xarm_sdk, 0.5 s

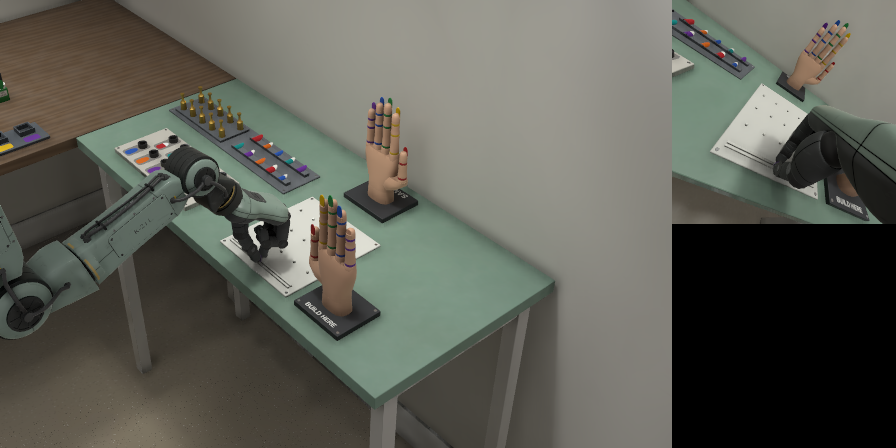R 555 164 28, 0 0 -100, 99 14 0, 0, tips 19 46 148, 22 63 150, 8 53 83, -13 49 73. Base. Camera 159 -1067 1066, 32 73 -60, 91 -41 0
arm.set_servo_cartesian([555.4, 163.8, 28.0, -179.8, 0.2, 97.8])
arm.set_gripper_position(0)
arm.move_thumb(19.5, 46.0, 148.3)
arm.move_index(22.4, 62.6, 149.8)
arm.move_middle(8.2, 52.6, 82.6)
arm.move_ring(-13.4, 48.5, 73.4)
base.move(0.0, 0.0, 0.0)

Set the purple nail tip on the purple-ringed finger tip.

arm.set_servo_cartesian([552.5, 132.1, 62.0, -180.5, 0.0, 97.8])
arm.move_thumb(20.6, 50.3, 146.7)
arm.move_index(23.4, 56.8, 147.5)
arm.move_middle(8.2, 53.1, 78.5)
arm.move_ring(-13.4, 50.2, 69.5)
base.move(0.2, 0.0, 0.0)
